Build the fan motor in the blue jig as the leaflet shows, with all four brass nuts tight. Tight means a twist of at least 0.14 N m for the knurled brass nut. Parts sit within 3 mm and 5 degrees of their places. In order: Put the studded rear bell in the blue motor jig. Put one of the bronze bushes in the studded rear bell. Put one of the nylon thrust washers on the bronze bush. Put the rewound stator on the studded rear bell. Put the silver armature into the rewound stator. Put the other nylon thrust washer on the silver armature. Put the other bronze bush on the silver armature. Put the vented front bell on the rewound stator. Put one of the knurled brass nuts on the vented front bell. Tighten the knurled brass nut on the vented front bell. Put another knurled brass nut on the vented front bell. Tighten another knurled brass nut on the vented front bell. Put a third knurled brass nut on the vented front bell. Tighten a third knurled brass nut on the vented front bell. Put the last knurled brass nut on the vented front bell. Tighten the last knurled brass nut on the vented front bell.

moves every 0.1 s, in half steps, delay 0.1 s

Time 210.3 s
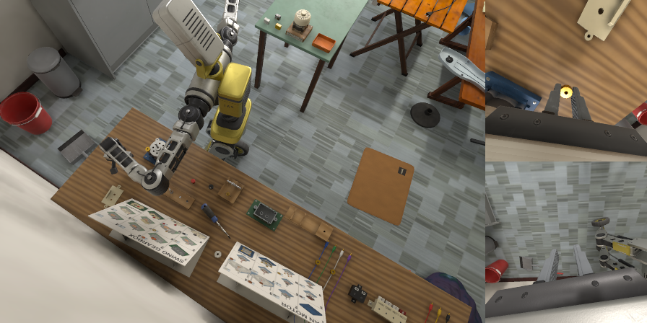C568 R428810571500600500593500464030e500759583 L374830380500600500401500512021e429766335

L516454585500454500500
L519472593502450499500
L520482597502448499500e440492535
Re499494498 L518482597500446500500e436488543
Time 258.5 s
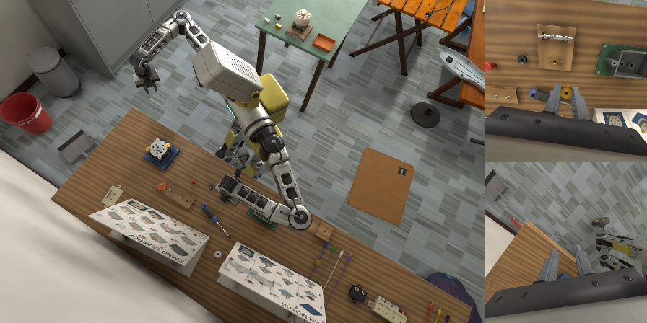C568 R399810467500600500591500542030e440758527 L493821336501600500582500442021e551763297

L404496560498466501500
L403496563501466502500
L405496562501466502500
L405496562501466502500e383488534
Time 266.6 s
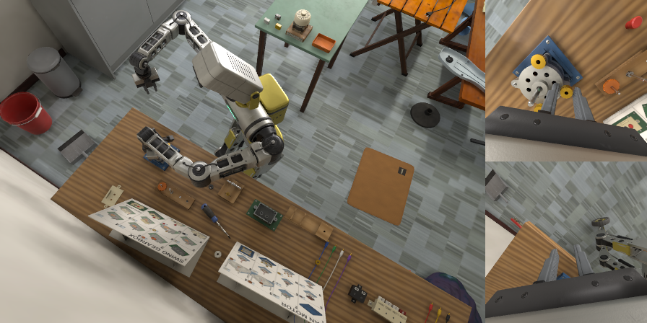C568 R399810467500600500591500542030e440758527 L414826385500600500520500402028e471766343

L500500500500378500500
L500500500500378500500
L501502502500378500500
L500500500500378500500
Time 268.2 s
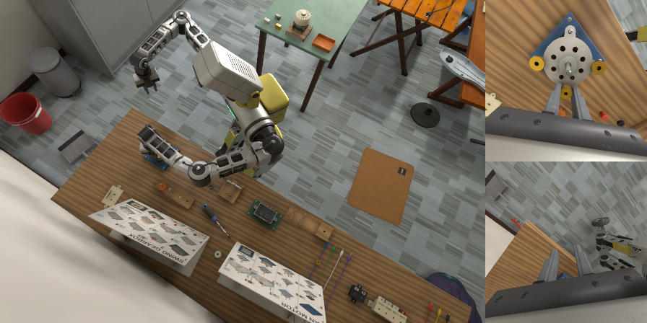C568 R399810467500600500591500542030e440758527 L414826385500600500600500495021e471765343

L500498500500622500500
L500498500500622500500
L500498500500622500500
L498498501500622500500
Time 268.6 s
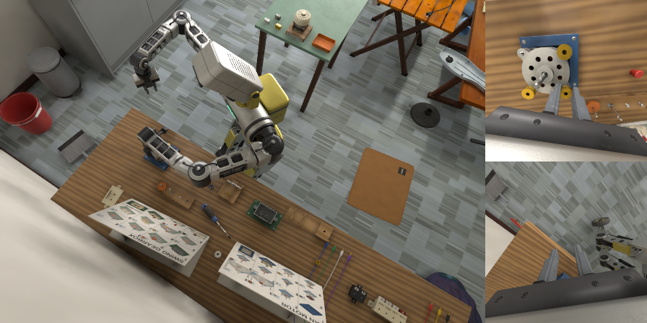C568 R399810467500600500591500542030e440758527 L414826385500600500549500413021e472766343

L498498501500622500500
L498498501500622500500
L498498501500622500500
L498498501500620500500
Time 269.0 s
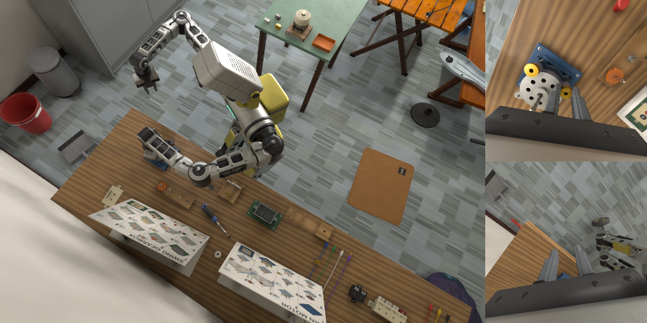C568 R399810467500600500591500542030e440758527 L414827385500600500473500404021e472766343

L499498503500620500500
L499498503500622500500
L499498503500622500500
L499498503500622500500
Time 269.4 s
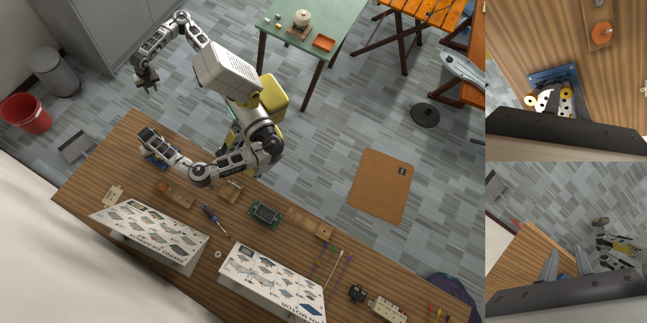C568 R399810467500600500591500542030e440758527 L414827385500600499408500460021e472766343

L499498503502622499500
L499498504502622499500
L501498504500622500500
L501498504500622500500
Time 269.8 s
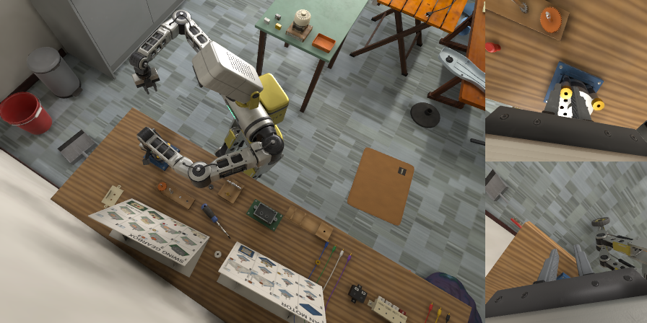C568 R399810467500600500591500542030e440758527 L414827385500600500411500546021e472766343

L501498502500622500500
L501498502500622500500
L501498502500622500500
L501498502500622500500
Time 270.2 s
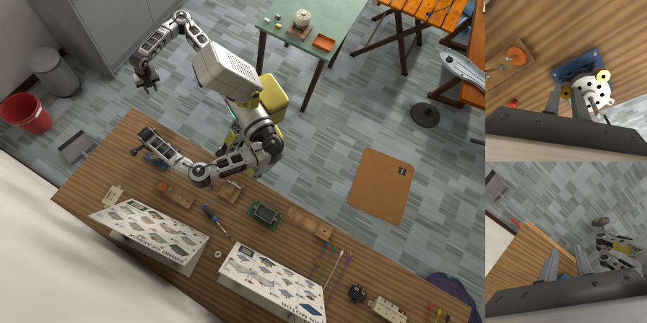C568 R399810467500600500591500542030e440758527 L414827385500600500492500600021e472767342

L501498502500614500500
L501498502500572500500
L500498500500528500500
hold
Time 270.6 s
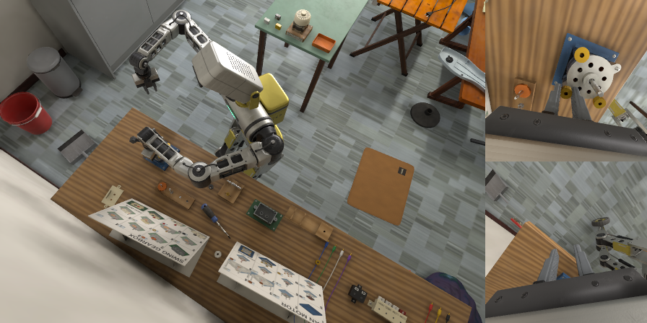C568 R399810467500600500591500542030e440758527 L414827385500600500545500589021e472767342

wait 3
L500496500
hold
hold
L500496500500500500510
L500496500500500500507
hold
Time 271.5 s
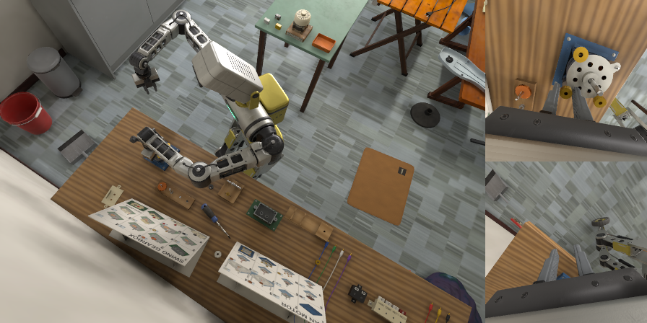C568 R399810467500600500591500542030e440758527 L414826385499600500546500589028e472766342

hold
L502500499499472498500
L502500499500424500500
L500500500500392500500
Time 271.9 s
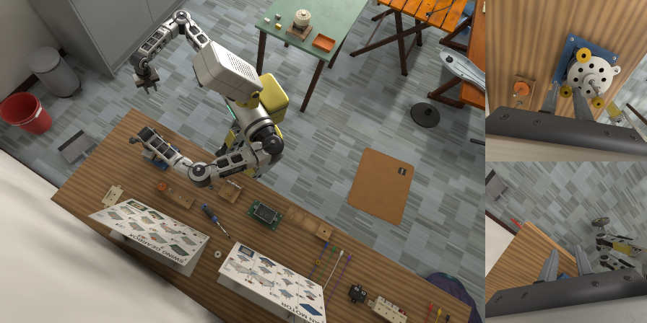C568 R399810467500600500591500542030e440758527 L414826385500600500532500595028e472766343

L500502500500382500500
L500500500500378500500
L500500500500378500500
L500500500500378500500
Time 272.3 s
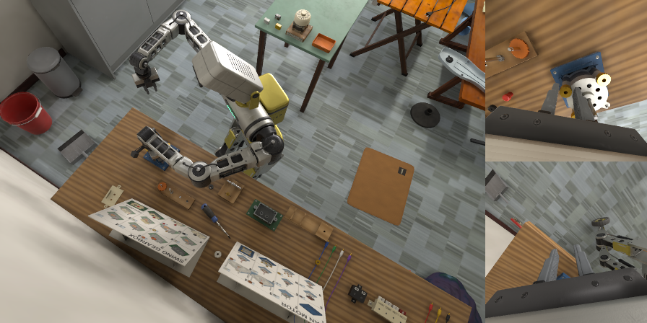C568 R399810467500600500591500542030e440758527 L414826385500600500448500585028e472766343

L500500500500378500500
L500500500500378500500
L500500500500380500500
L500500500500380500500
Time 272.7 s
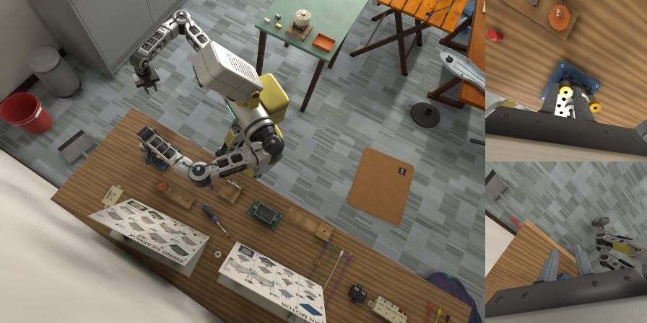C568 R399810467500600500591500542030e440758527 L414826385500600500400500501028e471766343

L500500500501378502500
L500500500501378502500
L500500500500378500500
L500498500500378500500
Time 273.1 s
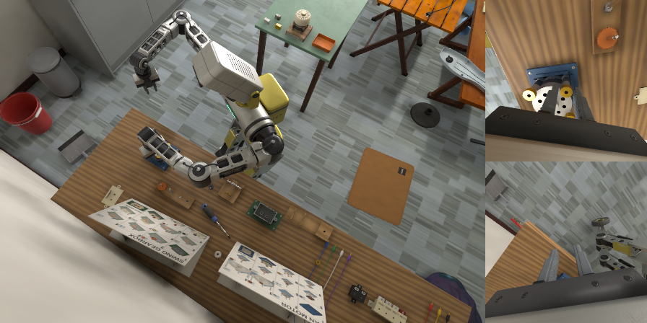C568 R399810467500600500591500542030e440758527 L414826385500600500428500430028e472766342

L500498500500378500500
L500500500500378500500
L500500500500380500500
L500500500500380500500
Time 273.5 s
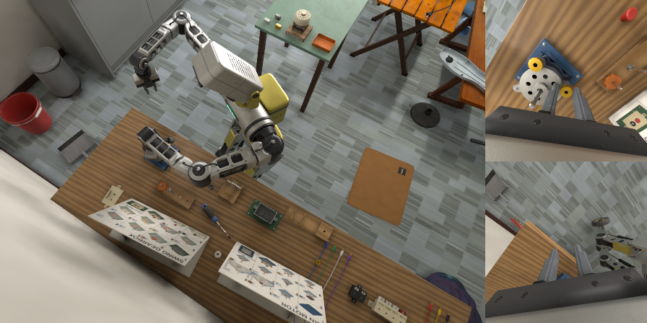C568 R399810467500600500591500542030e440758527 L414826385500600500520500402028e472766343

L500500500500378500500
L500500500500378500500
L500500500500378500500
L500500500500378500500
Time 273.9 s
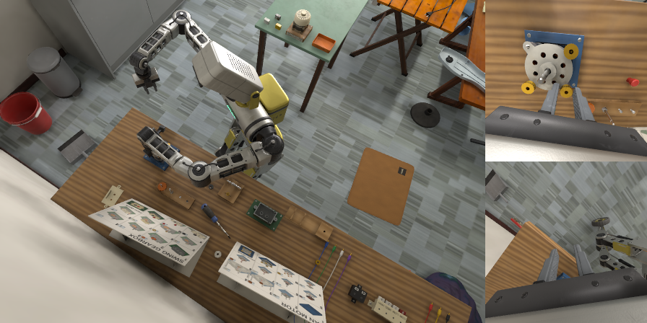C568 R399810467500600500591500542030e440758527 L414826385500600500589500455028e472766343

L500500500500378500500e498492501
L500500500500380500500
L500500500500380500500
L500500500500406500472
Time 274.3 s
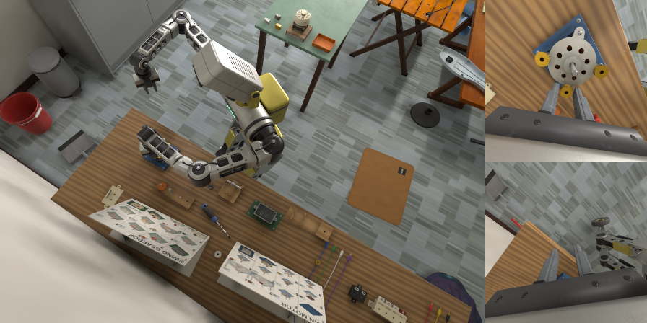C568 R399810467500600500591500542030e440758527 L414826385500600500591500541028e471764343

L500500500500452500500
hold
hold
L500500500500528500500
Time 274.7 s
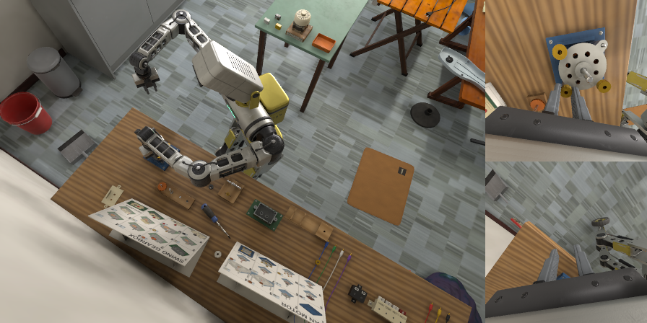C568 R399810467500600500591500542030e440758527 L414826385500600500581500559021e471764343

L500500500500574500500
L500500500500608500500
L500500500500620500500
L500500500500622500500
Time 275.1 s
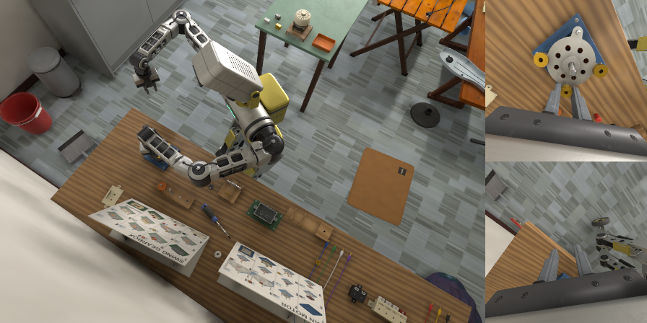C568 R399810467500600500591500542030e440758527 L414826385500600500600500495021e472765343

L500500500500622500500
L500500500500622500500
L500500500500622500500
L500500500500620500500
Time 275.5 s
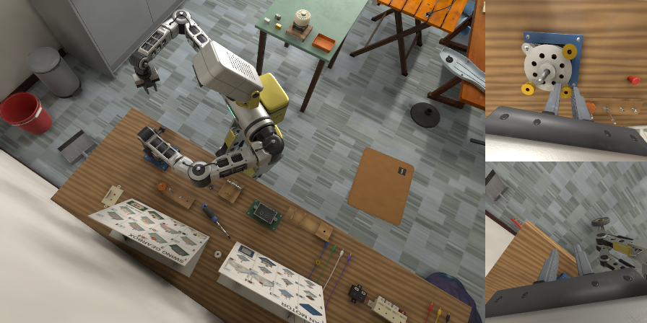C568 R399810467500600500591500542030e440758527 L414826385500600500567500426021e472765342

L498500501500620500500
L498500501500622500500
L498500501500622500500
L498500501500622500500
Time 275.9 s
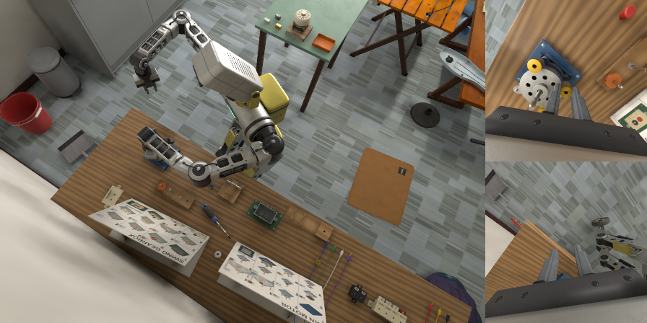C568 R399810467500600500591500542030e440758527 L414826385500600500473500404021e472765343

L498500501500622500500
L499500503500622500500
L499500503500622500500
L499500503500622500500
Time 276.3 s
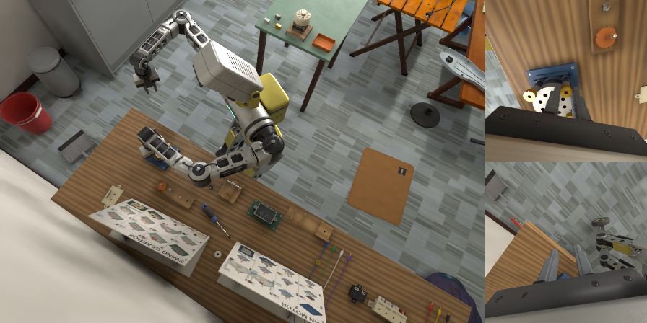C568 R399810467500600500591500542030e440758527 L414826385500600500408500460021e472766343

L499500503500622500500
L499500503500622500500
L501500502500622500500
L501500502500622500500
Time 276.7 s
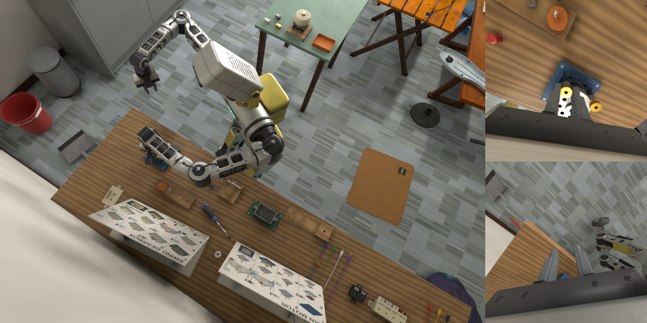C568 R399810467500600500591500542030e440758527 L414826385500600500407500537021e472766343

L501500502500622500500
L501500502500622500500
L501500502500622500500
L501500502500622500500
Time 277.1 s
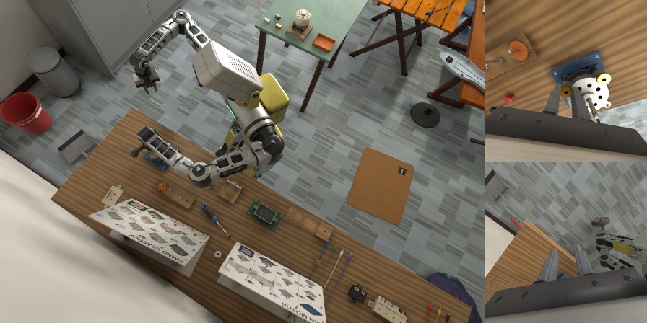C568 R399810467500600500591500542030e440758527 L414826385500600500471500596021e472766342

L501500502500620500500
L501498502500594500500
L501498502500548500500
hold
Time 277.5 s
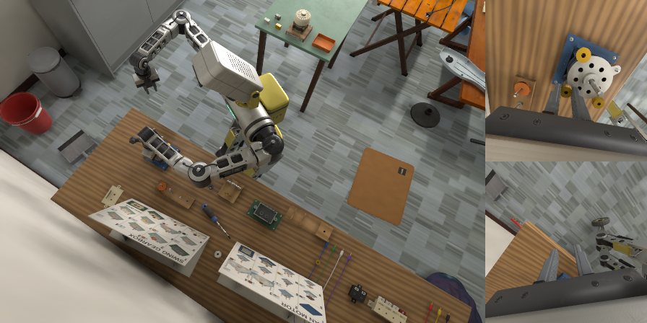C568 R399810467500600500591500542030e440758527 L414826385500600500545500589021e472766342

hold
L500498500500500500510
L500498500500500500507
hold
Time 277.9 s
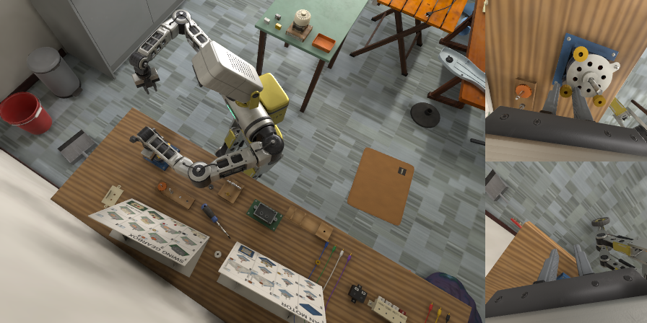C568 R399810467500600500591500542030e440758527 L414826385500600500545500589030e472766342

hold
L500502500500492500500
L500502500500450500500
L500500500500404500500
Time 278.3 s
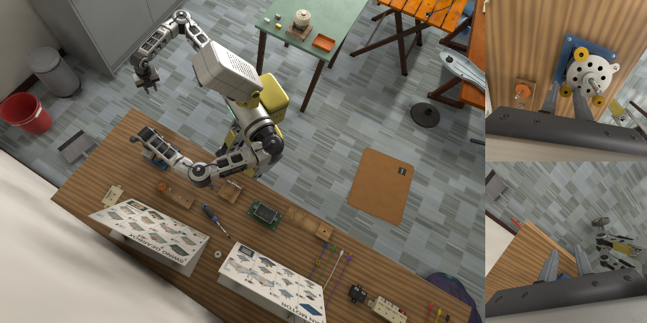C568 R399810467500600500591500542030e440758527 L414826385500600500540500592028e472766342

L500500500500382500500
L500500500500380500500
L500500500500380500500
L500500500500378500500
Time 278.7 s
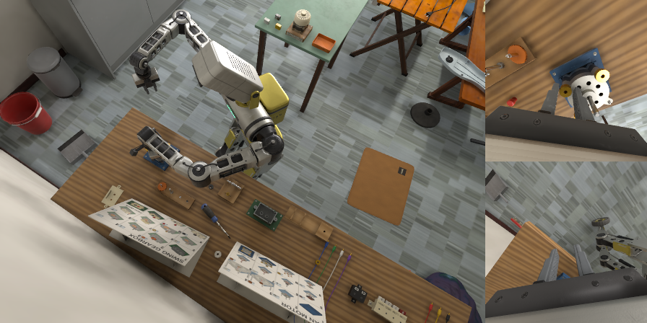C568 R399810467500600500591500542030e440758527 L414826386500600500458500591028e472766343

L500500500502378499500
L500500500502378499500
L499500498500378500500
L500500500500378500500
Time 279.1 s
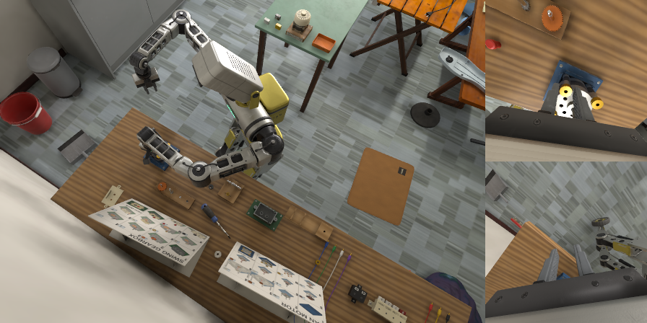C568 R399810467500600500591500542030e440758527 L414826386500600500403500523028e472766343

L500500500500378500500
L500500500500380500500
L499500498500380500500
L500500500500378500500
